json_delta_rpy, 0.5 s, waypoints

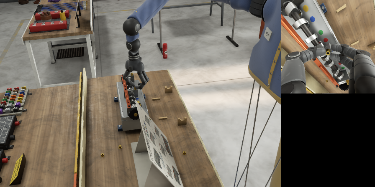R 685 -449 173, 1 -1 -100, -81 59 -1, 12, tips 0 -18 159, 15 16 160, -15 17 161. Base. Camera 873 1090 1081, -12 -84 -52, -98 17 -5

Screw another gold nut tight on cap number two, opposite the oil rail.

{"arm": {"position": {"x": 6.4, "y": -2.7, "z": -1.1}, "rotation": {"roll": -0.1, "pitch": 0.7, "yaw": 55.2}, "grip": 0.07, "thumb": {"thumb_x": 0.0, "thumb_y": 0.2, "thumb_z": 0.0}, "index": {"index_x": 0.0, "index_y": -0.2, "index_z": -0.3}, "middle": {"middle_x": 0.0, "middle_y": 0.5, "middle_z": 0.1}}, "base": {"forward": 0.0, "left": -0.1, "turn_left": 0.0}}
